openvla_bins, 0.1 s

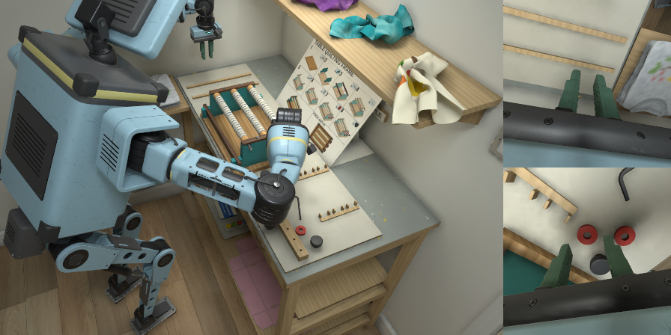R 100 8 1306, -3 70 71, -28 68 -68, 44. L -177 -447 1585, -4 70 71, -91 27 -31, 20. Base. Camera 992, 3 -70 -71

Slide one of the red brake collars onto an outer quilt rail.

128 133 133 128 128 128 101 128 128 128 128 128 128 45 128 128 128
